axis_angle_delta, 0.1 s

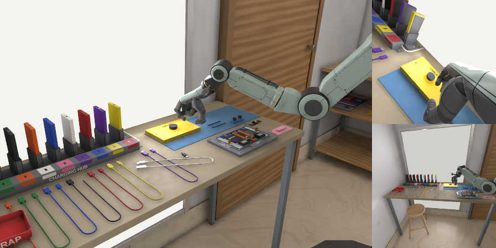R 727 -259 857, -1 0 -100, 82 -57 -1, 26, tips 22 25 129, 22 87 130, 8 53 89, -14 49 80. Base. Camera 767 991 1388, -2 -92 -39, -100 1 1

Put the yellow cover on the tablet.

position: 4.2 -1.2 0.0; rotation: -0.06 -0.12 0.99 3.5; gripper: 2.7; thumb: -0.1 0.0 0.0; index: 0.0 0.0 0.0; middle: 0.0 0.0 0.0; ring: 0.1 0.0 -0.1
base: 0.0 0.0 0.0
